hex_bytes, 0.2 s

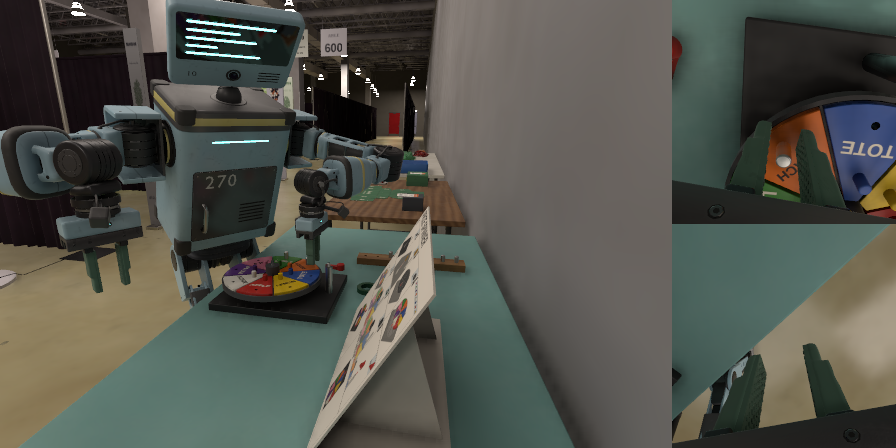R -395 265 584, 0 100 0, -68 0 -73, 32. L -63 354 928, 1 100 0, -33 0 -95, 23. Base. Camera 433, 0 27 96, 100 0 0

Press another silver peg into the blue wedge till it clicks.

800800800800800800B47A407487BC7EB7F67ACBB1800800800
